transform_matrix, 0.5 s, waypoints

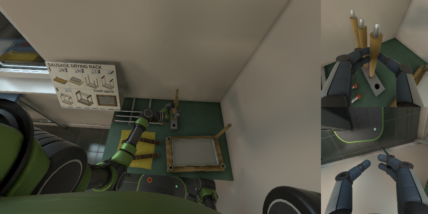R 105 -220 750, 7 0 -100, 100 0 7, 16, tips 0 -18 145, 12 16 146, -12 16 146. L 577 8 1019, 80 -41 -43, -46 -89 0, 13, tips 0 14 144, 12 -16 146, -12 -15 146. Base. Camera 98 13 1825, 49 10 -86, 20 -98 0
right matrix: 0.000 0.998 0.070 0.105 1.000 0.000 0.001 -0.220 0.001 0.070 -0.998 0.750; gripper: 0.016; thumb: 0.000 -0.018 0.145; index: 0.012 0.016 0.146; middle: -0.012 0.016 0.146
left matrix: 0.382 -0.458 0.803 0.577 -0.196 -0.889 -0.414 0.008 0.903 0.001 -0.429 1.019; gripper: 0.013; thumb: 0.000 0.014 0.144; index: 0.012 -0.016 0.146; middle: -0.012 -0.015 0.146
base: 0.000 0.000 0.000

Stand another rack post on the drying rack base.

right matrix: -0.008 0.996 0.084 0.105 1.000 0.008 0.000 -0.220 -0.001 0.084 -0.996 0.750; index: 0.012 0.015 0.146; middle: -0.012 0.015 0.146
left matrix: 0.337 -0.605 0.721 0.516 -0.263 -0.796 -0.545 -0.072 0.904 -0.006 -0.427 1.059; gripper: 0.000; thumb: 0.000 -0.009 0.132; index: 0.012 0.005 0.137; middle: -0.012 0.005 0.137
